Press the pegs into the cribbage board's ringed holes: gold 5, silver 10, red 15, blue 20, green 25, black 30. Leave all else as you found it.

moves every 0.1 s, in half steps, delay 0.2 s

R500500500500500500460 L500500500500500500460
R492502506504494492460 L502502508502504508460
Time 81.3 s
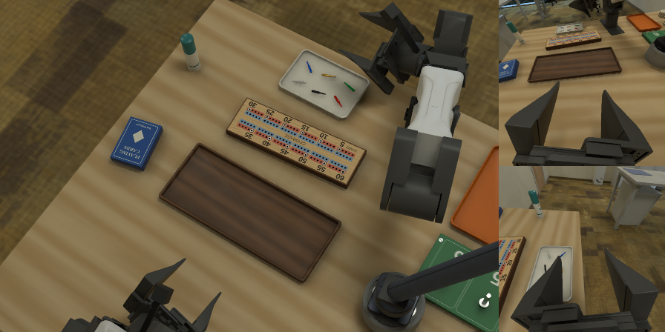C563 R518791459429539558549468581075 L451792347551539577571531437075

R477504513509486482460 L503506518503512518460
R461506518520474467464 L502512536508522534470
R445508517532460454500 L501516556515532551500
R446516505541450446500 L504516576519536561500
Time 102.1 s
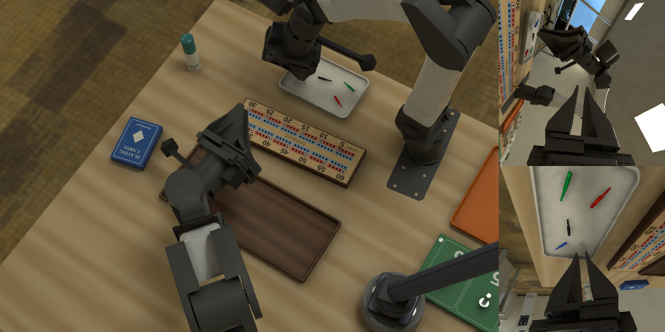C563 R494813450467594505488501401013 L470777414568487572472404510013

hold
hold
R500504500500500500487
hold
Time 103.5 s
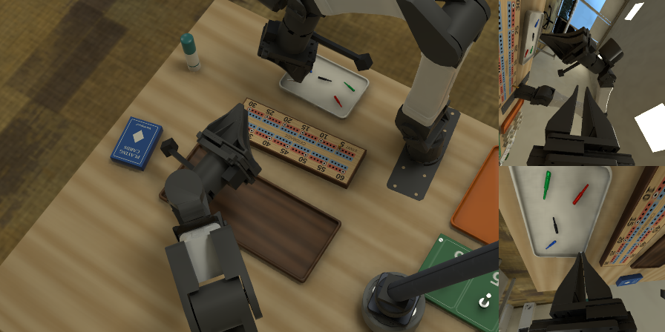C563 R490805442466593487483480403004 L470777414568487572472404510013

R464408422437520489500
R466402428439520487500
R465406434445518485500
R465436446462514490500
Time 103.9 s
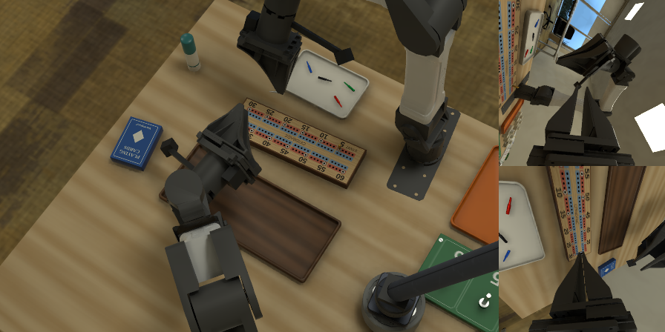C563 R483788426467582453469443424004 L470777414568487572472404510013

R464468456480508495500
R470490462490502497500
R476498471496500498500
R485502481
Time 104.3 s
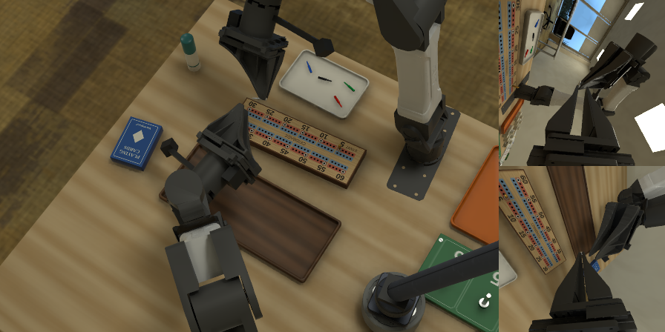C563 R476777416468571438459430441004 L470777414568487572472404510013

hold
hold
hold
L500504500500500500487
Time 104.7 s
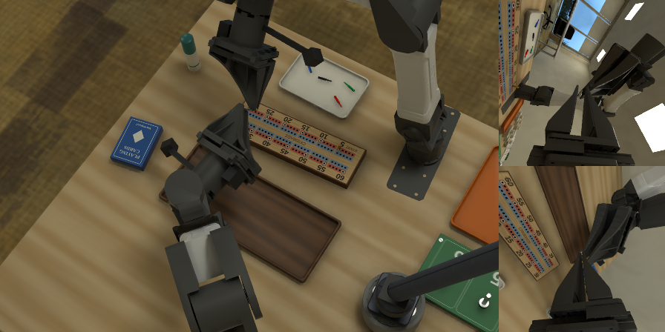C563 R474777413468571437459430441004 L470777414568487572472404510013

hold
hold
hold
hold
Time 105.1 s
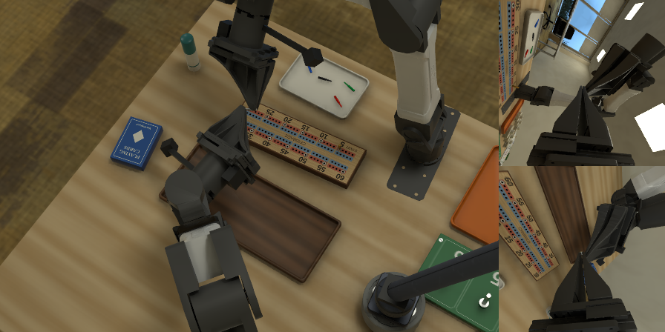C563 R474777413468571437459430442004 L470777414568487572472404509001

hold
R500500500500500500513
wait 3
R500500500504506504500 L500504498494494494500
R500500502513518515500 L504504496487484483500
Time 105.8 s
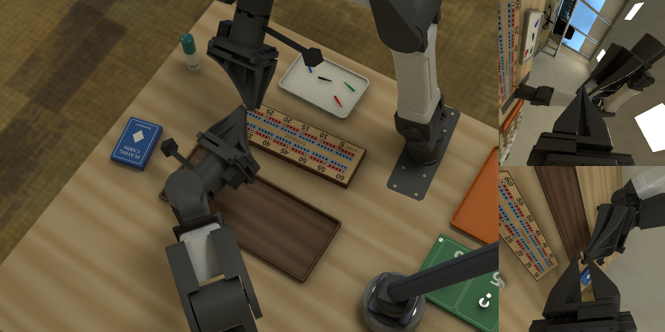C563 R474777413468571437459430442017 L470777414568487572472404509001

R502500500523528525500 L504502494479472473500
R502500498526538531500 L506498492476464467500
R500500500528544536500 L502496492474460463500
R498502498528544536500 L500498492472458460500
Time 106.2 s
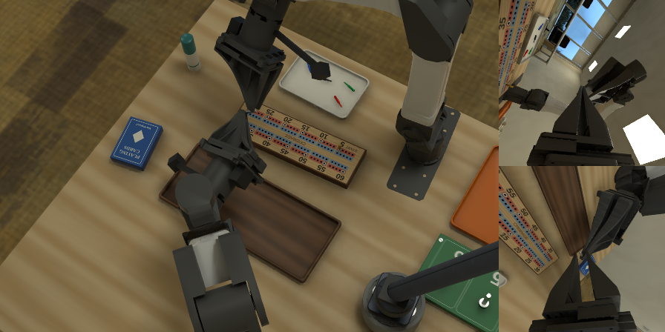C563 R474777413448572454459431440017 L471778413553488584455412515001

R498502498526542535500 L500500494472458462500
R498502500522536531500 L504500494476464469500
R498502500517526521500 L504500496483474477500
R498502500509514511500 L502500496
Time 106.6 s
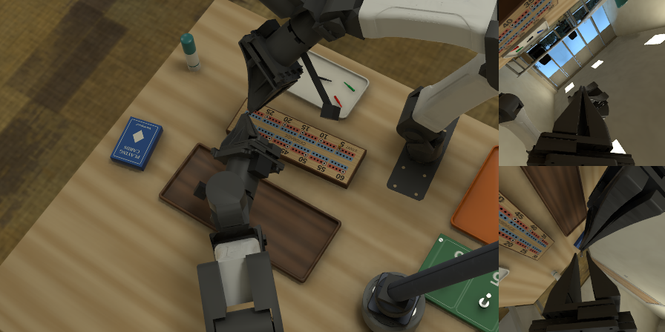C563 R473777413423562485458433439017 L472778412525495597431429514001

hold
L502498498500500498500
hold
hold
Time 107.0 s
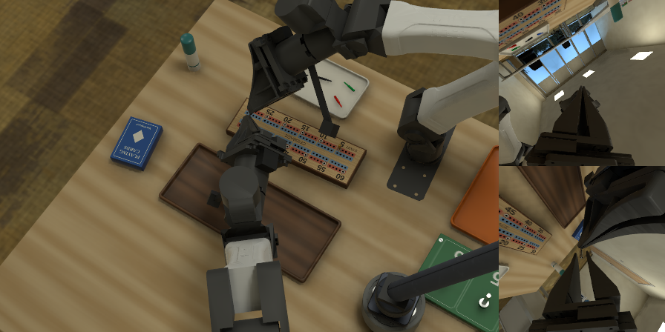C563 R473777413419558492458433439017 L472779412520497598427433513001

R502500500500500500484
hold
hold
hold
hold
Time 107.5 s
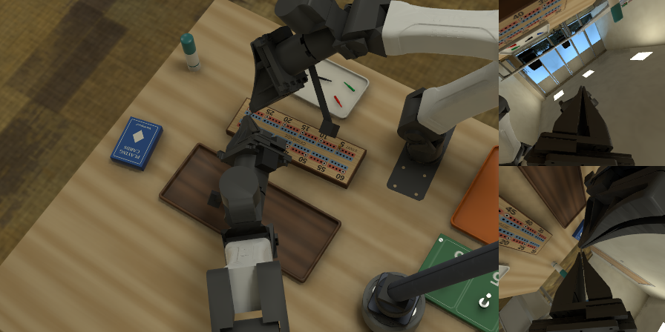C563 R473777413419559492457433439004 L472779412520497598427433513001

hold
L500498498500500500512
hold
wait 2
R506498506
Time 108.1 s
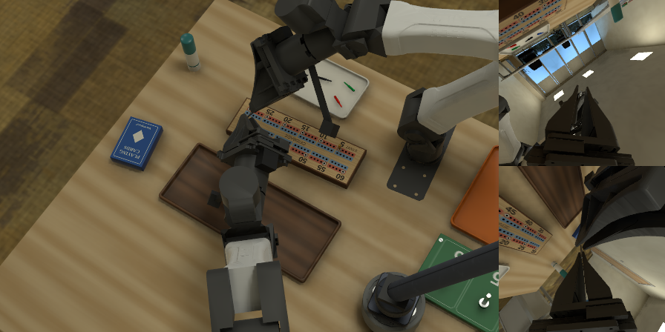C563 R473777413419559492457433439004 L472779412520497598427433513013

R513494523500498498500
R525512521509492486500
R538546502520484469500
R555574483530474454500
R565580479537468448500
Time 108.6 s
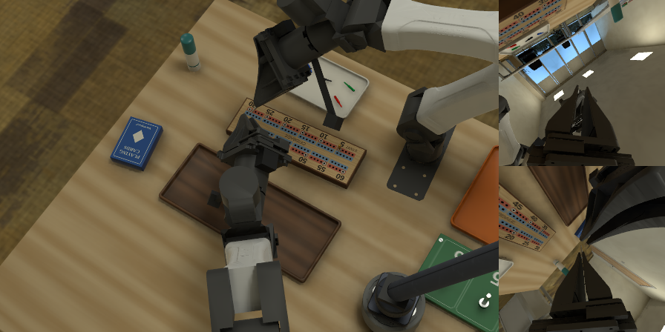C563 R476779416423564492456438435004 L472779412520497598427433513013

R573570486539464448500
R577560492541462448500
R572554500538464454500
R562550507532468466500
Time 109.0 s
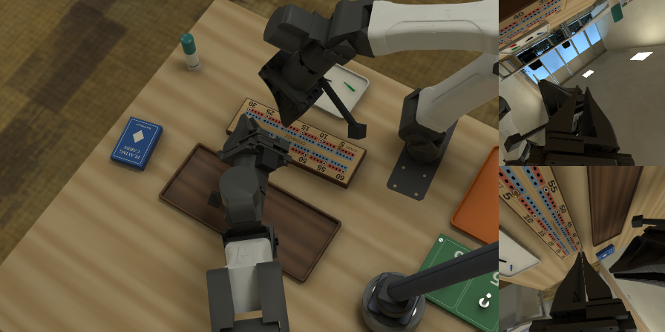C563 R490795413453588497457474414004 L472779412520497598427433513013

R541548512521478477500
R521544513
R507534510
hold
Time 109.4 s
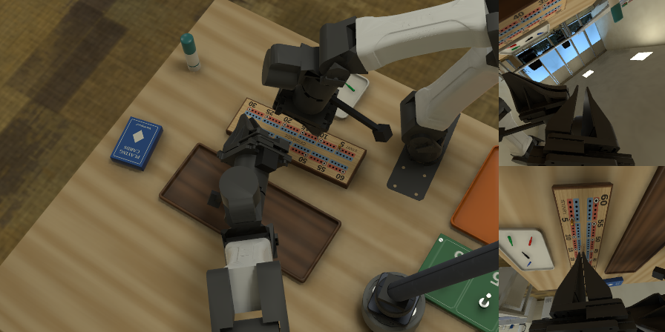C563 R500805414472596508471499404004 L472779412520497598427433513013

hold
R500502502
hold
R500504502
R500504504
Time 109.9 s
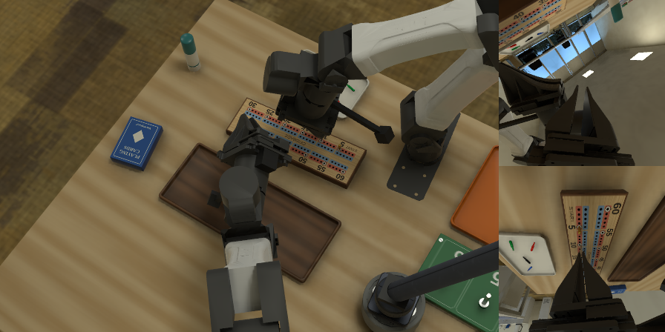C563 R501807415473596508471500404004 L472779412520497598427433513013

R500508506
R500512504
R500512502
R500508500
hold
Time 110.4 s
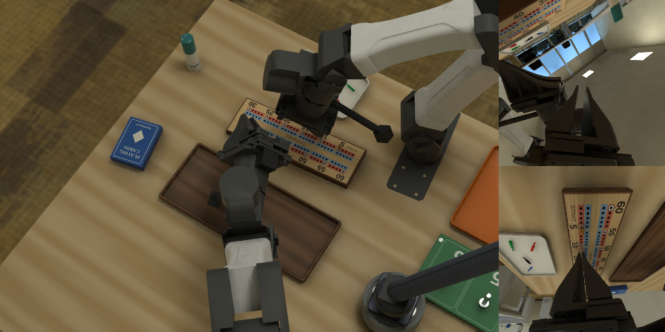C563 R501809416473596508471500404004 L472779412520497598427433513013

hold
R500494496
R499482490500500502500
R497480490
hold
R496500502
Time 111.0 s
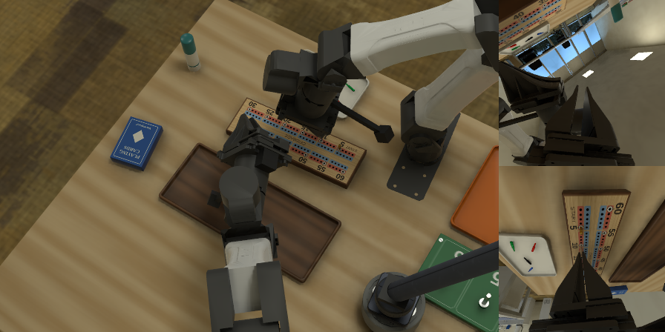C563 R501807415473596508471500404004 L472779412520497598427433513013

R500508506500500500500
R500508506
hold
hold
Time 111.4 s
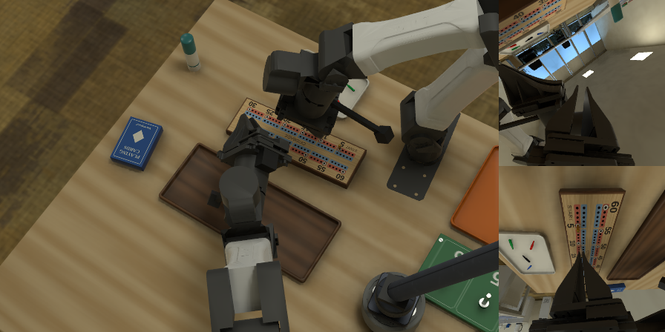C563 R501807415472596508471499404004 L472779412520497598427433513013

hold
R502506502
R502508504
R502514502
R502516500
